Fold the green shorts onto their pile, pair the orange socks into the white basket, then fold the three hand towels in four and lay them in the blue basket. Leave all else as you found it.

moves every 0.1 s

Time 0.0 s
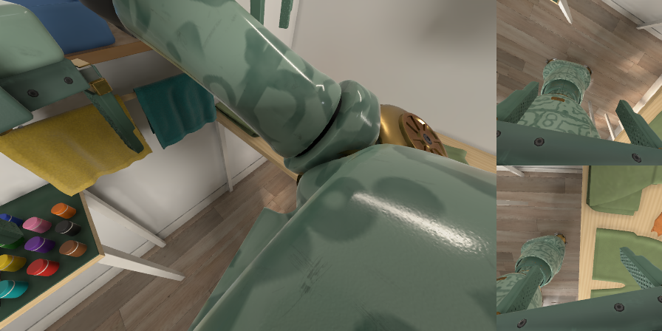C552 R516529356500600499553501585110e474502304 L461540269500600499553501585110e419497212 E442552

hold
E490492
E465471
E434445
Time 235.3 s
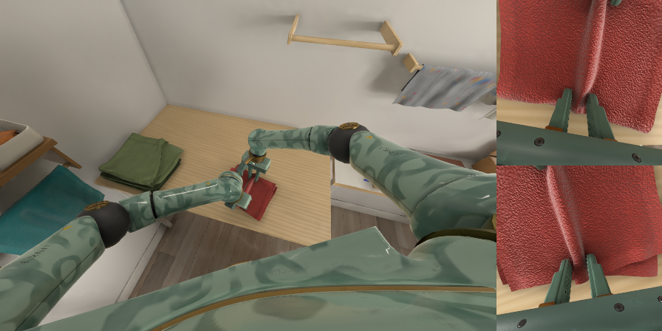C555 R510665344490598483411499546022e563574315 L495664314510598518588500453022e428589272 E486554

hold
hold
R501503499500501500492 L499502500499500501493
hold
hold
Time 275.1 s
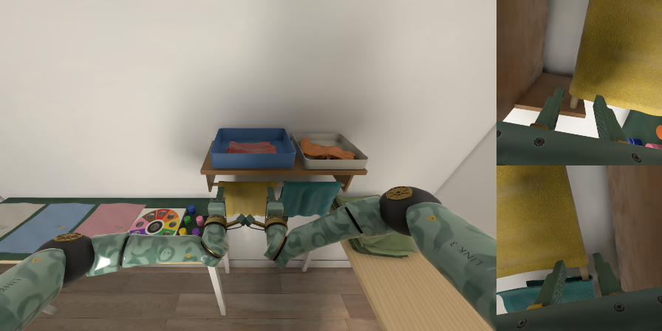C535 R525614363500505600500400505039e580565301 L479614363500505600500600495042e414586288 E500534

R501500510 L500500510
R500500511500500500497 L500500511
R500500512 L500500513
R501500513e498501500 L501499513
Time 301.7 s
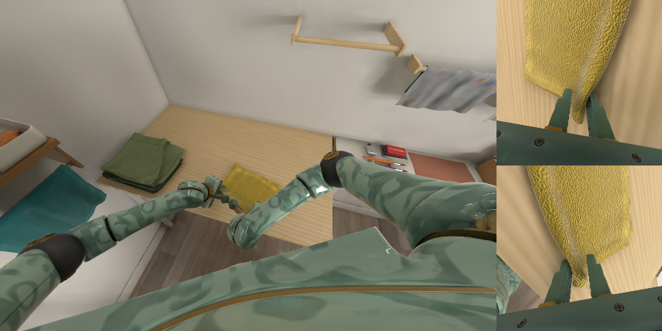C555 R518662303530581550542441569022e560588305 L476661329530581550458558430022e408594256 E486554

hold
hold
R497499496499500501500 L498500495
R494499491498500501500 L495500490499500501500
R492500486497500501500e492501499 L492500486497500502500
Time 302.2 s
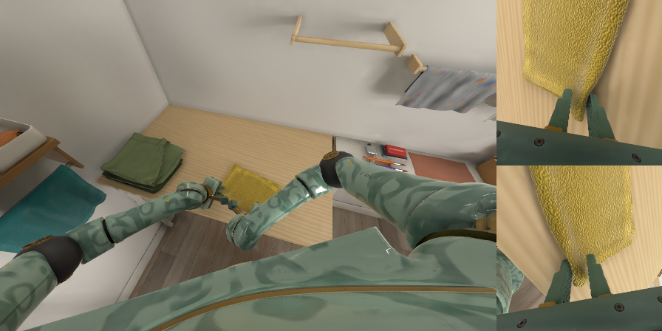C555 R517661301530582549543443570022e560588305 L475661327530582549458557430022e407593255 E486554

R490500484497499502500 L491499484497500502500
R491497485496499503500 L491497486496500502500
R494494487495500503505 L492494490494500503505
R499484491494500504500 L493483495493500504500
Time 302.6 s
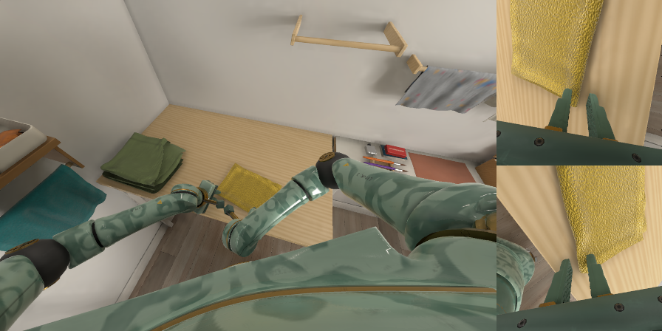C555 R514660295526586544544449574027e558588305 L471660321527586544456551426022e403592254 E486554

R501474493492500505503 L493473498493500505508
R503472494492500504500 L495471499492499504500
R503476496493498503500 L497475499492498503500
R503482499495495503500 L499482499494495502500
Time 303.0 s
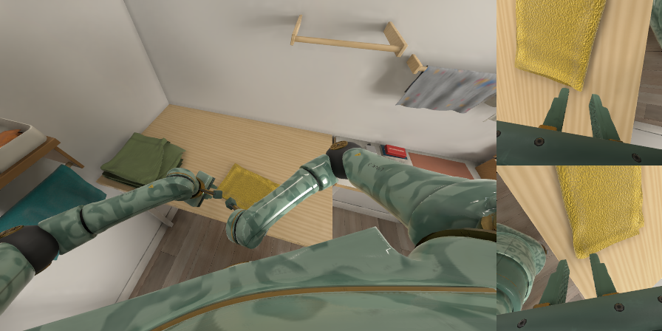C555 R514649293520592534546460579030e564582309 L469649320521592534454540421030e400585259 E486554

R504488502496492502500 L500488499496493501503
R506491505496491501500 L501490499496492500500
R507491507497491501504 L501490499496491499500
R507492510497491501500 L501491499497491499500
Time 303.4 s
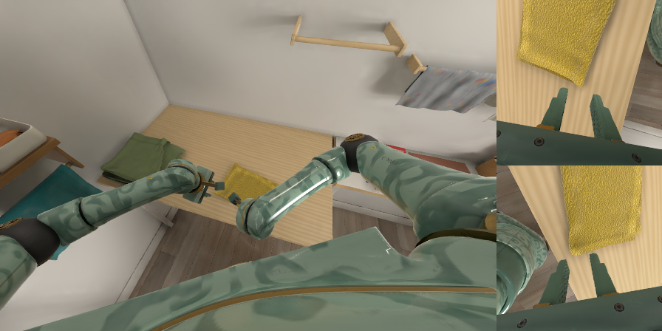C555 R516645295513594531537466587035e571578311 L469644320517594530464535414033e401583262 E486554

R507492512497491501500 L502492499497491499500
R508493514497491502500 L502493499496492499500
R509493515497491502500 L502493499496492499504
R510493517497491501500 L503493498496491500500
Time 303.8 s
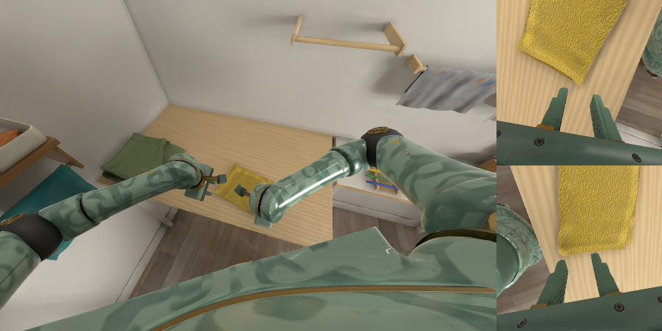C555 R520641301506596528525472593034e582574311 L469641319514595527476530408037e402583263 E486554

R510494518497491501504 L503494498496491500500
R510494518497491502500 L503494499497491499500
R510494519497491502505 L503495498497492499500
R510495520497490501500 L503495498496492500500
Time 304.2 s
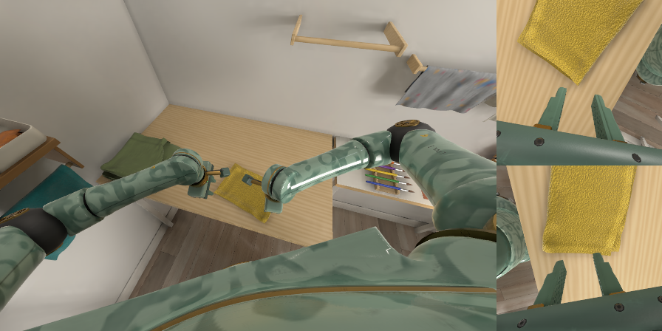C555 R524639309500597523513477596039e592568310 L471639319512596524488525404037e404582266 E486554

R510496521497490501500 L503495498496492500504
R510496521497491501500 L504496498497491499500
R509496520497491502503 L504496498497491499500
R509497519497491502500 L504497498496492499500
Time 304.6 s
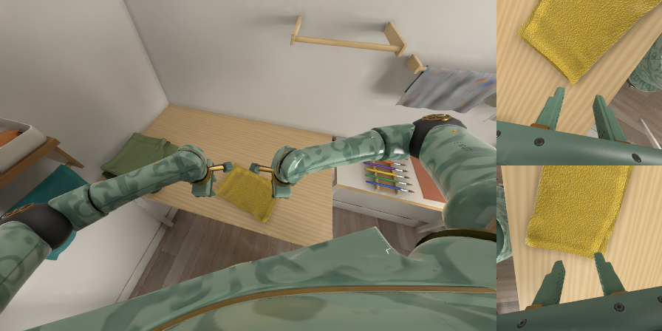C555 R528637318495598518499482598042e600563308 L472637318509598520501520402041e406581268 E486554

R509497520497491501500 L504497498496492499500
R508497519497491501500 L504498498496491500500
R507498518497491501500 L504498498496491500503
R506499516497491502500 L504499497497492499500
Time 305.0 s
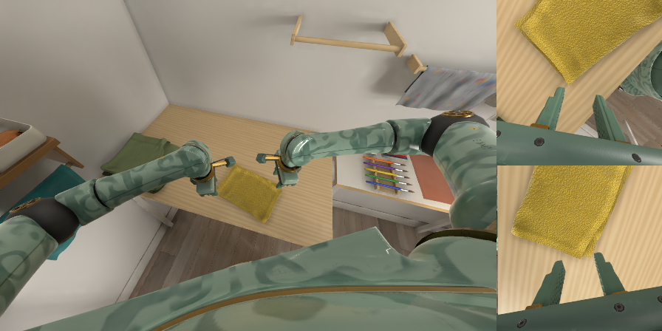C555 R532636326491599512486487598042e604560307 L474636317508599515514514402042e409580270 E486554

R506499515497490502503 L504499497497492499503
R505499514497490501500 L504499498497491499500
R503499513497491500500 L504499498498491498500
R501500512498491500500 L505500498499491498500
